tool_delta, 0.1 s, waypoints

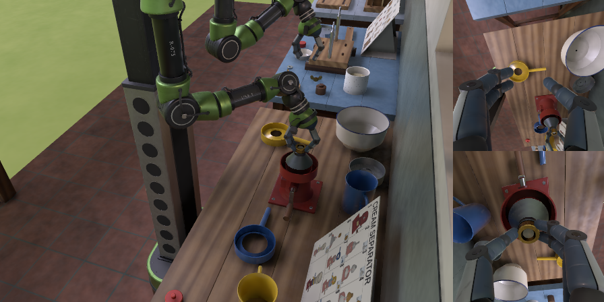R 221 822 1054, 0 100 0, -90 0 44, 25, tips 0 -24 144, 12 17 145, -12 21 146. L 299 690 1480, 0 100 0, 82 1 -57, 48, tips 0 33 145, 12 -32 147, -12 -32 147. Base. Camera 1041, -2 62 79, 100 3 0

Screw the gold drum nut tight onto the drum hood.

R498500499500500512485t500525490i500484494m500477491 L501500501499500501501i500499500m500499500 B500500500
